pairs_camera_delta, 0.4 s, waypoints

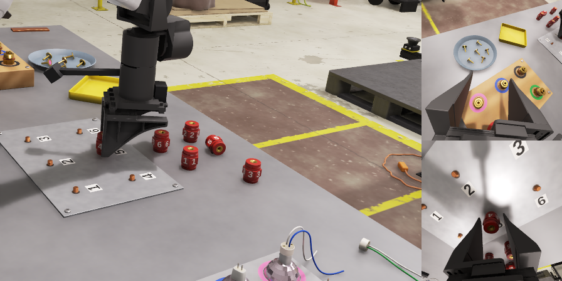R -177 6 1003, -13 91 40, -21 -42 88, 46. L -469 -274 1329, 70 69 20, -10 38 -92, 75. Camera 454, 12 -91 -40

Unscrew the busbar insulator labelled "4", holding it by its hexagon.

R: position x=+0 y=-1 z=-2 rotation rx=-4.6 ry=+32.2 rz=+14.0 grip=-14 | L: position x=+0 y=+0 z=+0
